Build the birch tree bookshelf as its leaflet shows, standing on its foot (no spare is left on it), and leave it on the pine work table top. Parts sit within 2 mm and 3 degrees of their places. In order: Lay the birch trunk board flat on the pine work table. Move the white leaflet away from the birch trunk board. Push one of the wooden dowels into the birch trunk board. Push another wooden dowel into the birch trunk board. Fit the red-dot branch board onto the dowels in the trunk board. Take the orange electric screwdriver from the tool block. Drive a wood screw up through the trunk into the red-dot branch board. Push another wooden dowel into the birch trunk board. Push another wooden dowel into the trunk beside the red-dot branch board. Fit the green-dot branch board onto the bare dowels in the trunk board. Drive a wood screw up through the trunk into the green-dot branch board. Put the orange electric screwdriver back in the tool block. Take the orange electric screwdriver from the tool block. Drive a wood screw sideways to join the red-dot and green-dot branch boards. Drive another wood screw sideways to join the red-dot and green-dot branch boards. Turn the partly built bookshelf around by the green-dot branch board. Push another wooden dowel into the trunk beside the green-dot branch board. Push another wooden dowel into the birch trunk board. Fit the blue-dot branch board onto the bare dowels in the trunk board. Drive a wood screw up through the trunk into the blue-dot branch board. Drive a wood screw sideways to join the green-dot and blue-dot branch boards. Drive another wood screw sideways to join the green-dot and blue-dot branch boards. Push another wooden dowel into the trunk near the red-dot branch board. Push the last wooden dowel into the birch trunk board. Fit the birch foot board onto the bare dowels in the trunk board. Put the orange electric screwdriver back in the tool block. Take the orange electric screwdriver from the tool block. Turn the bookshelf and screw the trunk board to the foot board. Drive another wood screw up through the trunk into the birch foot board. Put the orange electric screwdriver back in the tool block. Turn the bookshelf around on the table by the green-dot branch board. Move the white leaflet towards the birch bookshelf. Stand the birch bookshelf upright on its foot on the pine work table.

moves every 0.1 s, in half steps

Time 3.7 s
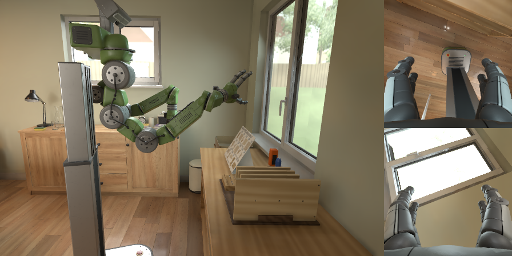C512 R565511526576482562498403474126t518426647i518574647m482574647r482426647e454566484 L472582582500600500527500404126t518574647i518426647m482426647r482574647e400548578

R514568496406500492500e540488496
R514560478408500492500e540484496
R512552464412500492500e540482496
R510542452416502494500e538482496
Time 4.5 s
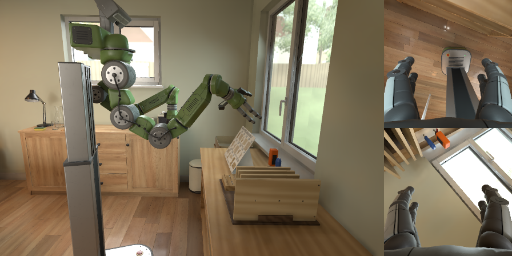C512 R571532508579545543488443581126t518426647i518574647m482574647r482426647e468560482 L472582582500600500527500404126t518574647i518426647m482426647r482574647e400548578

R496504430442504504500e528482498
R494500434448504504500e524484498
R494498438456504504500e520486498
R492494446462504504500e518488498
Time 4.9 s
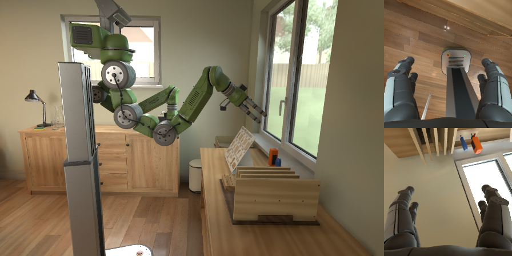C512 R570534493578558521491477597126t518426647i518574647m482574647r482426647e473557481 L472582582500600500527500404126t518574647i518426647m482426647r482574647e400548578

R490494454468502504500e514488500
R490494462474502504500e514490500
R492494470480504504500
R494494480486502504500
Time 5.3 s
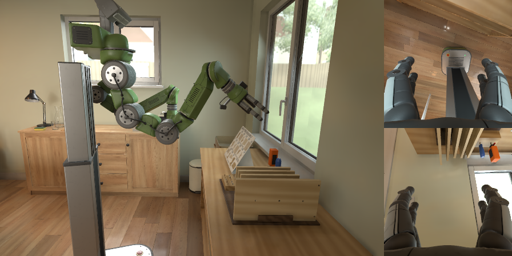C512 R569533484577563507493497600126t518426647i518574647m482574647r482426647e475555481 L472582581500600500527500404126t518574647i518426647m482426647r482574647e400548578

R496496492
R496498498498500500500
hold
hold
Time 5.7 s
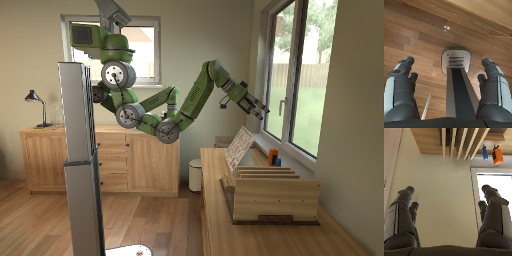C512 R569533482576564505493500600126t518426647i518574647m482574647r482426647e476555481 L472582582500600500527500404126t518574647i518426647m482426647r482574647e400548578

hold
R498498500
hold
R496496500
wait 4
L500500506502500500500
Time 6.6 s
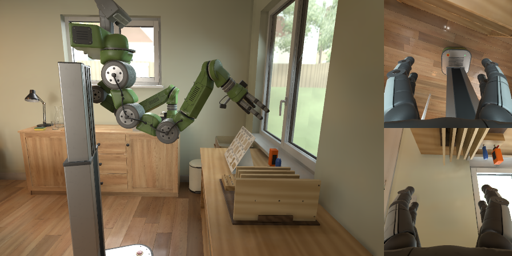C512 R569532482576564505493500600126t518426647i518574647m482574647r482426647e476555481 L472582582500600500527500404126t518574647i518426647m482426647r482574647e400548578

L502500516506498498500
L504500526510498496500
L506500536516496496500
L510500546520496496500e502498500
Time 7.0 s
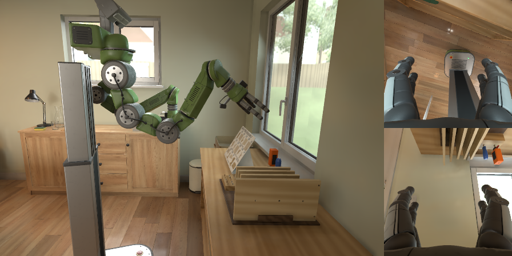C512 R569532482576564506493500600126t518426647i518574647m482574647r482426647e476555481 L473582587502600507529506405126t518574647i518426647m482426647r482574647e400549578

L512496556524496494500
L516492566528494492500
L518488574532492490500
L520482584536492488500
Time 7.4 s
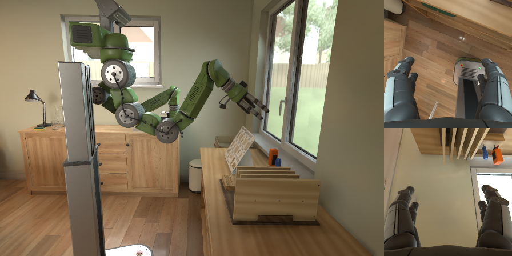C512 R569532482576564506493500600126t518426647i518574647m482574647r482426647e475554481 L477581601506596526534523409126t518574647i518426647m482426647r482574647e402550578

L522474592540492488500e510512502
L522466596544492486500e508506502
L524454600548494484500e506506502
L526444602552494482500
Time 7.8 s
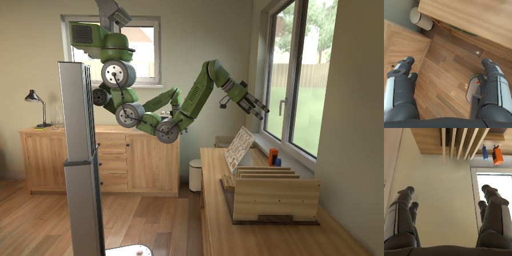C512 R569532482576564506493500600126t518426647i518574647m482574647r482426647e476554481 L482574622512583554542545421126t518574647i518426647m482426647r482574647e404551578

L528430602554494482500
L528418600558496480500
L528406594560498478500
L530396584562500478500e512510504
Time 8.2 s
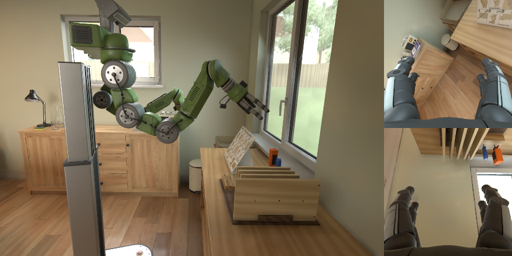C512 R569532482576564506493500600126t518426647i518574647m482574647r482426647e476554481 L488557643518554582552566445126t518574647i518426647m482426647r482574647e408555579

Re496498500 L532384574564502478500e516510506
Re504502502 L534376560564508478500e510508504
L534370546566512480500
L538368530566514482500
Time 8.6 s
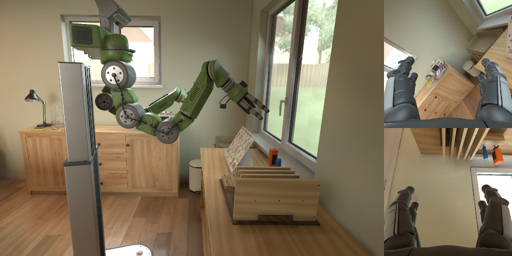C512 R569532482576564505493500600126t518426647i518574647m482574647r482426647e476555481 L495534656525516595560575471126t518574647i518426647m482426647r482574647e411556581

L544370512566518484500
L550376494566524488500
L554384476564528494500
L558398462562530500500
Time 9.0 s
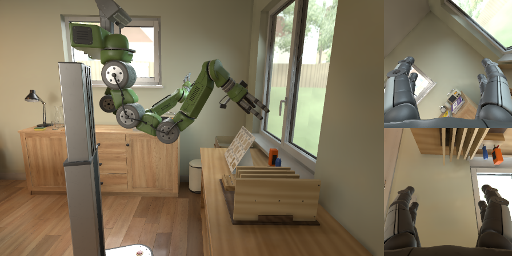C512 R569532482576564505493500600126t518426647i518574647m482574647r482426647e476555481 L507503657539465585565576501126t518574647i518426647m482426647r482574647e416559583

L562416450560534504500
L568436442558536512500
L572456436554536518500
L574480436548536524500
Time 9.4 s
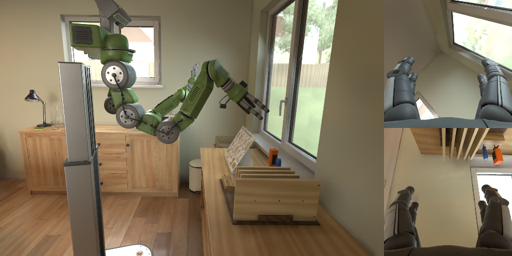C512 R569532482576564505493500600126t518426647i518574647m482574647r482426647e476555481 L520489646557442558562577516126t518574647i518426647m482426647r482574647e421561586

L574502438544536532500
L572524442542534538500
L566538448540530542500
L556548454538526546500
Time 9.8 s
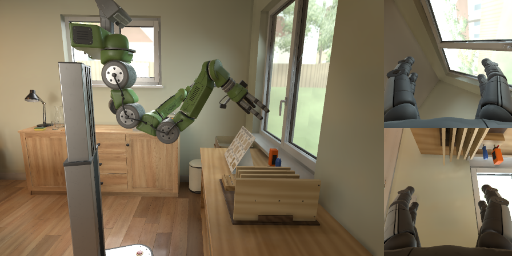C512 R569532482576564505493500600126t518426647i518574647m482574647r482426647e476555481 L539493632583448521546584529126t518574647i518426647m482426647r482574647e425562590

L544550458540520548500
L532550462544516550500
L520548468548512548500
L510550478548508546500
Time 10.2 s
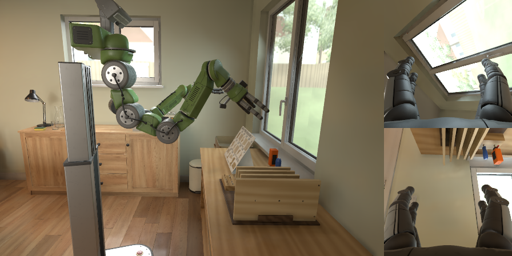C512 R569532482576564505493500600126t518426647i518574647m482574647r482426647e476555481 L547504623597477499521583551126t518574647i518426647m482426647r482574647e427557593

L500552492546504546500
L492552506544500546500
L484550516542498544500
L478548526540496542500
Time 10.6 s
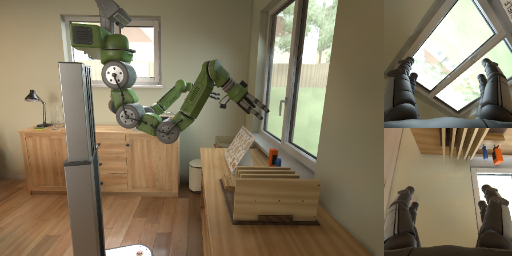C512 R569532482576564505493500600126t518426647i518574647m482574647r482426647e476555481 L547516623599510496497565576126t518574647i518426647m482426647r482574647e428553595

L472546534536494542500
L466542540532492540500
L462536544530490538500
L460530544528490536500
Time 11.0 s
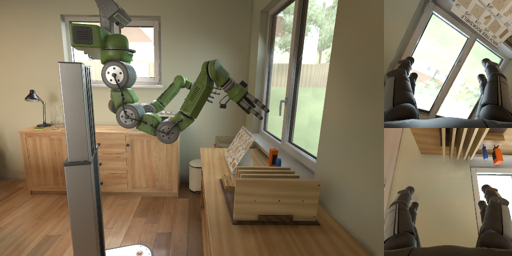C512 R569532482576564505493500600126t518426647i518574647m482574647r482426647e476555481 L540526632592538507476541588126t518574647i518426647m482426647r482574647e429549596

L458524544524490532500
L458520544522488530500
L458516542520488528500
L460510538518490524500
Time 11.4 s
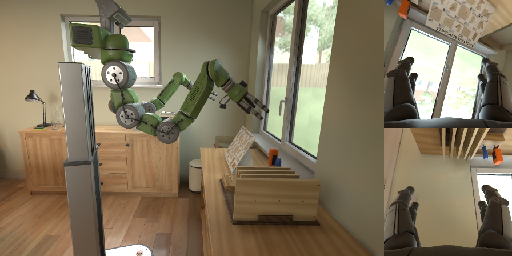C512 R569532482576564505493500600126t518426647i518574647m482574647r482426647e476555481 L531531642581554522463519591126t518574647i518426647m482426647r482574647e429546597

L462508534516490522500
L466504530514492518500
L470502524510492514500
L474502520508494512500
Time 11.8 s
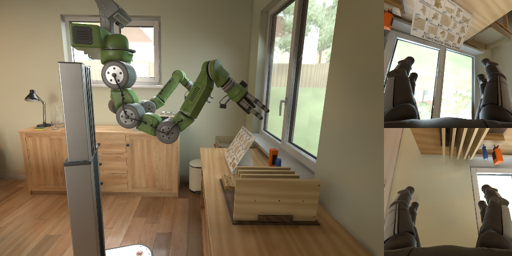C512 R569532482576564505493500600126t518426647i518574647m482574647r482426647e476555481 L525533648573561531457506590126t518574647i518426647m482426647r482574647e429545597

L480500514506496510500
L488498508504496506500
L494498502
L496500500
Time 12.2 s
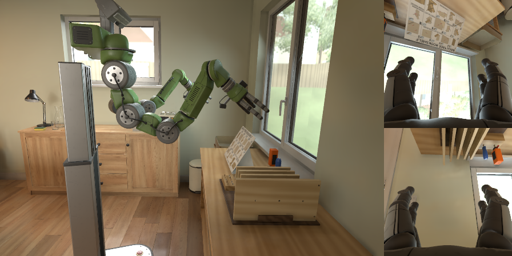C512 R569532482576564505493500600126t518426647i518574647m482574647r482426647e476555481 L521533651568564536453500588126t518574647i518426647m482426647r482574647e429544597

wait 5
L496498498
hold
hold
L496498500
hold
hold
hold
hold
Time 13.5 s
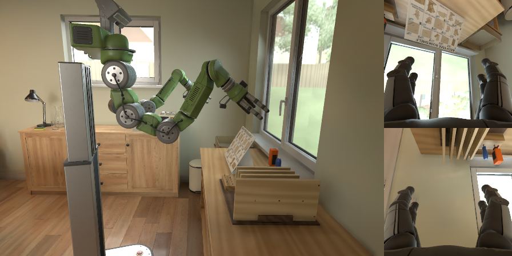C512 R569532482576564505493500600126t518426647i518574647m482574647r482426647e476555481 L521533651568564536453500588126t518574647i518426647m482426647r482574647e429544597

B501500500
B507499499
B519497498
B531495497
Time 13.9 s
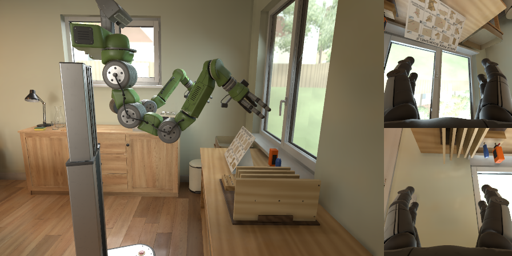C512 R570531482577564505493500600126t518426647i518574647m482574647r482426647e479555481 L523533651568564536453500589126t518574647i518426647m482426647r482574647e433544598

B539494496
L516506500 B541493495
B537494495
B526496497
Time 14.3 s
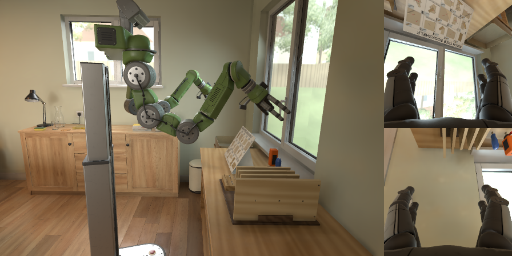C512 R592534482576565504495500600126t518426647i518574647m482574647r482426647e495555482 L547535651568565534455500589126t518574647i518426647m482426647r482574647e450544599

B513498499
hold
hold
hold
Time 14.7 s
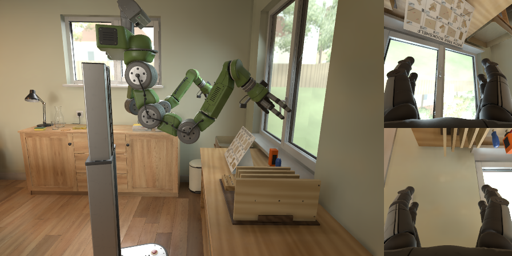C512 R590532482577564504495500600126t518426647i518574647m482574647r482426647e498555482 L545533651569564535455500589126t518574647i518426647m482426647r482574647e453544599

hold
hold
hold
hold
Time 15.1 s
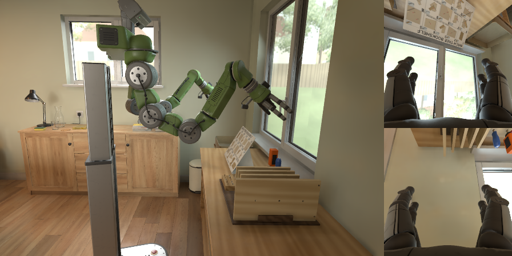C512 R592533482576565504495500600126t518426647i518574647m482574647r482426647e498555482 L547534651568565534455500589126t518574647i518426647m482426647r482574647e454544599

hold
hold
hold
R502522500500500508500t500504500i500496500m500496500r500504500
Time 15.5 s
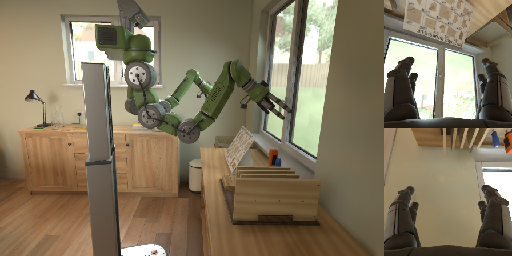C512 R590532482576564504495500600126t518426647i518574647m482574647r482426647e498555482 L545533651569564535455500589126t518574647i518426647m482426647r482574647e453544599

R510550500500500518500t500510500i500490500m500490500r500510500
R512574500500502528500t500512500i500488500m500488500r500512500
R510584498500502532500t500510500i500489500m500489500r500511500
R508590496498502534500t500507500i500489500m500489500r500511500
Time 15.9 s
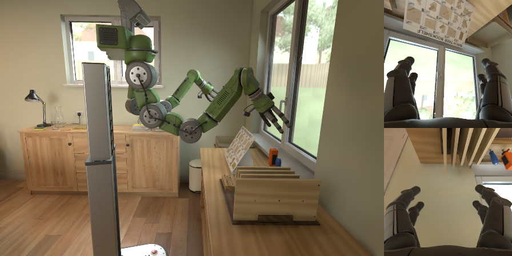C512 R593549482562579503496499600105t518439647i518560647m482560647r482440647e499554482 L546534651568564535455500589126t518574647i518426647m482426647r482574647e453544599

R508590496498502534500t500506500i500489500m500489500r500511500
R508592498500502534500t500505500i500489500m500489500r500511500
R510594498500502536500t500506500i500489500m500489500r500511500
R510594498498502536500t500507500i500489500m500489500r500511500
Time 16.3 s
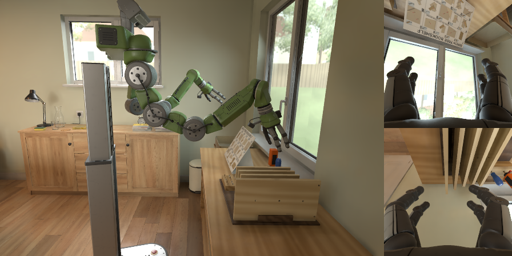C512 R595570481539592502497499600085t518446647i518547647m482547647r482453647e503552482 L546533651568564535455500589126t518574647i518426647m482426647r482574647e453544599

R512594498498502534500t500508500i500489500m500489500r500511500
R512594496500502534500t500509500i500489500m500489500r500511500
R510590496500502534500t500509500i500488500m500488500r500512500
R508584498498502532500t500509500i500488500m500488500r500512500
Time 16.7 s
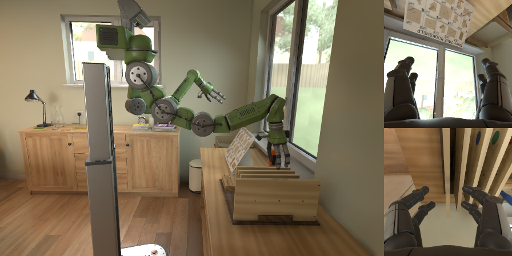C512 R597590481514599501499499600061t518457647i518534647m482534647r482466647e512547483 L546533651568564535455500589126t518574647i518426647m482426647r482574647e453544599

R508576498498502526500t500508500i500488500m500488500r500512500
R506556500500500518500t500511500i500494500m500494500r500506500
R502534500500500512500t500512500i500495500m500495500r500505500
R500514500t500512500
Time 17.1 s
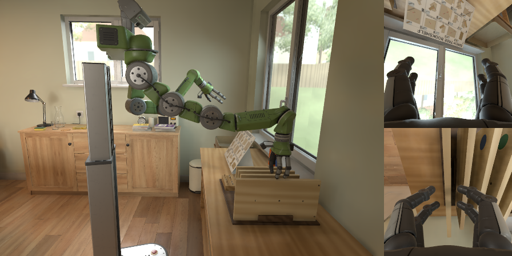C512 R598601480500600500499500600039t518470647i518526647m482525647r482475647e520539483 L546533651568564535455500589126t518574647i518426647m482426647r482574647e453544599

Rt500509497i500484495m500484495r500516495
Rt500502500i500499500m500499500r500501500
R496496500t500501500
R496500500i500507502m500507502r500493502 L498498500
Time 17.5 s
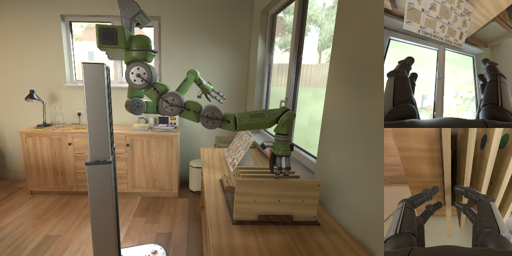C512 R598601480500600500499500600031t518475647i518522646m482522647r482478647e520539483 L546533651568564535455500589126t518574647i518426647m482426647r482574647e453544599

R498508500
R500516500
R500522500
R498524500
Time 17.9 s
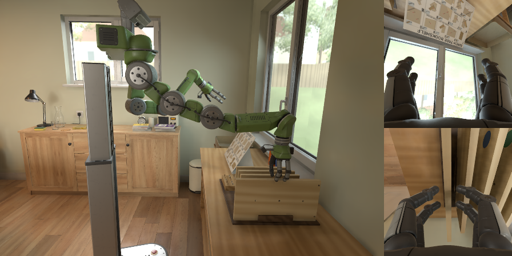C512 R599605480500600500499500600032t518476647i518524647m482524647r482476647e521539483 L546533651568564535455500589126t518574647i518426647m482426647r482574647e453544599

R496524500
R496524500
R498522500
R498520500
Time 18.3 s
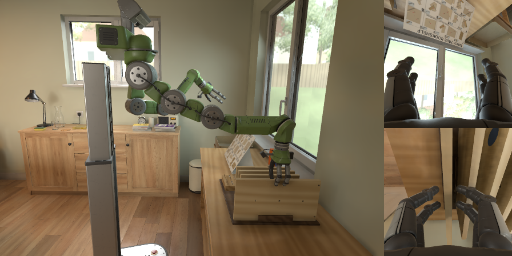C512 R599611480500600500499500600032t518476647i518524647m482524647r482476647e521539483 L546533651568564535455500589126t518574647i518426647m482426647r482574647e453544599

R496520502
R496516500
R496510500
R496506500
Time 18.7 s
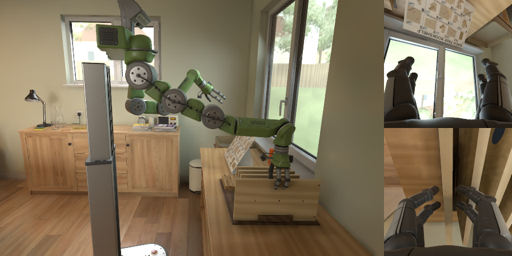C512 R599614480500600500499500600032t518476647i518524647m482524647r482476647e522539483 L546533651568564535455500589126t518574647i518426647m482426647r482574647e453544599

hold
hold
Rt500503500i500497500m500497500r500503500
R496498500t500505500i500495500m500495500r500505500
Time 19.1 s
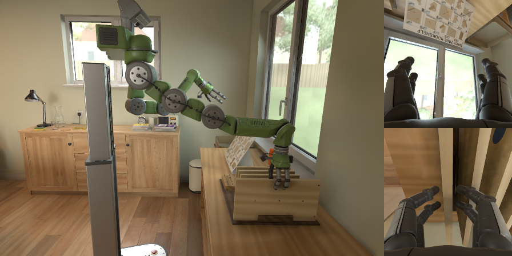C512 R599615480500600500499500600030t518477647i518523647m482523647r482477647e522538483 L546533651568564535455500589126t518574647i518426647m482426647r482574647e453544599

Rt500505500i500495500m500495500r500505500
Rt500505500i500495500m500495500r500505500
R496498500t500505500i500495500m500495500r500505500
Rt500505500i500495500m500495500r500505500
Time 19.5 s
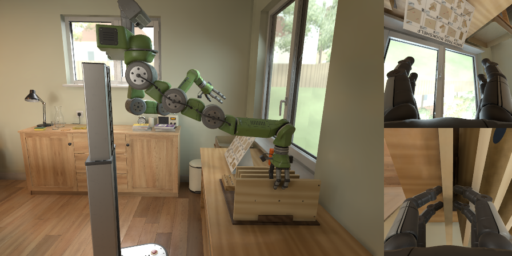C512 R599615480500600500499500600017t518484647i518517647m482517647r482483647e522538483 L546533651568564535455500589126t518574647i518426647m482426647r482574647e453544599

Rt500505500i500495500m500495500r500505500
Rt500505500i500495500m500494500r500506500
Rt500501500i500497500m500497500r500506500
Rt500507497i500488495m500488495r500511495
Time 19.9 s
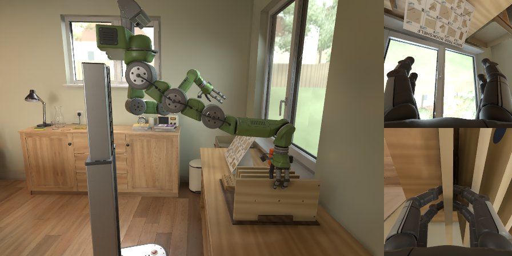C512 R599615480500600500499500600012t518486647i518515647m482514648r482486648e522538482 L546533651568564535455500589126t518574647i518426647m482426647r482574647e453544599

Rt500522489i500468482m500468482r500531482
Rt500534478i500454465m500454465r500545465
Rt500536475i500452460m500451460r500548460
Ri500452461m500452461r500547461
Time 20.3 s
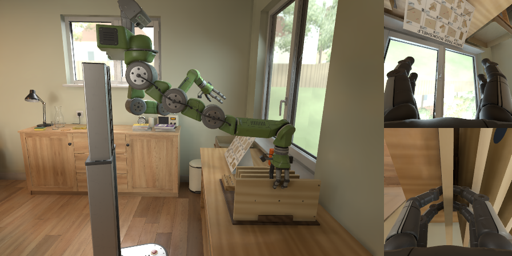C512 R599615480500600500499500600008t518489646i518512646m482512646r482489646e522538483 L546533651568564535455500589126t518574647i518426647m482426647r482574647e453544599

hold
hold
hold
hold
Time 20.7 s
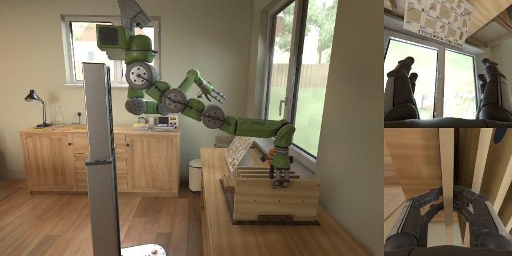C512 R599615480500600500499500600007t518489645i518512646m482512646r482489646e522538482 L546533651568564535455500589126t518574647i518426647m482426647r482574647e453544599

hold
hold
hold
hold
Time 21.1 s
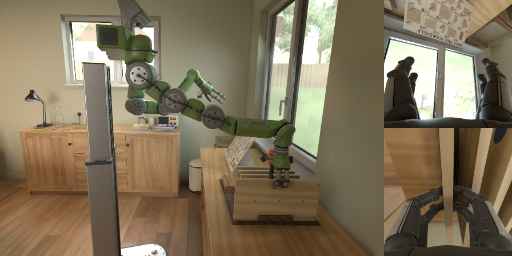C512 R599615480500600500499500600007t518489645i518512646m482512646r482489646e522538482 L546533651568564535455500589126t518574647i518426647m482426647r482574647e453544599

R494492502
hold
hold
hold
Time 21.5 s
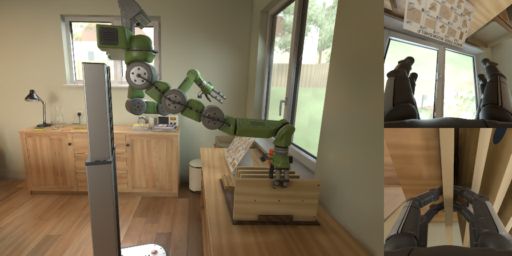C512 R598615481500600500499500600007t518489645i518513646m482512646r482489646e521539483 L546533651568564535455500589126t518574647i518426647m482426647r482574647e453544599

hold
hold
hold
hold
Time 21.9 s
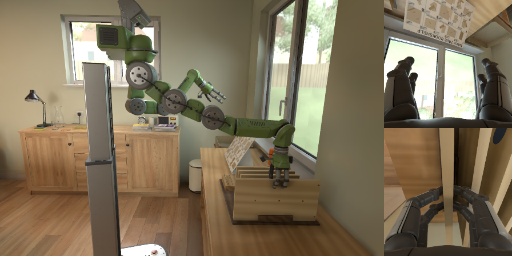C512 R598615481500600500499500600007t518489645i518513646m482512646r482489646e521539483 L546533651568564535455500589126t518574647i518426647m482426647r482574647e453544599

hold
hold
hold
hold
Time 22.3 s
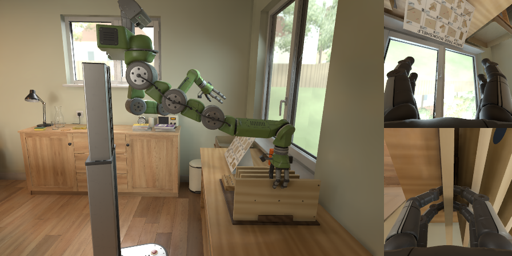C512 R598615481500600500499500600008t518489645i518513646m482512646r482489646e521539483 L546533651568564535455500589126t518574647i518426647m482426647r482574647e453544599

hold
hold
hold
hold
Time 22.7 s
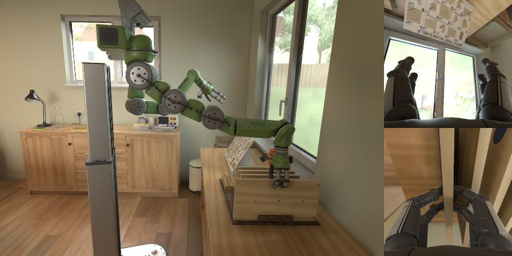C512 R598615481500600500499500600008t518489645i518513646m482512646r482489646e521539483 L546533651568564535455500589126t518574647i518426647m482426647r482574647e453544599

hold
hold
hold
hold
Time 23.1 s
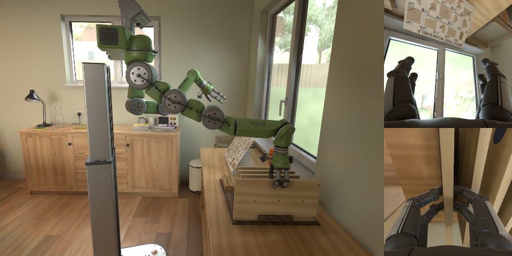C512 R598615481500600500499500600008t518489645i518513646m482512646r482489646e521539483 L546533651568564535455500589126t518574647i518426647m482426647r482574647e453544599

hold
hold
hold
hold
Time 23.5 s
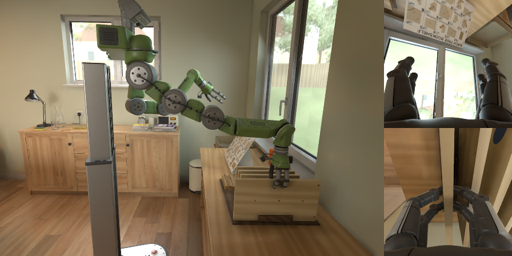C512 R598615481500600500499500600008t518489645i518513646m482512646r482489646e521539483 L546533651568564535455500589126t518574647i518426647m482426647r482574647e453544599

R496486500
R496478500
R496466500
R494454502
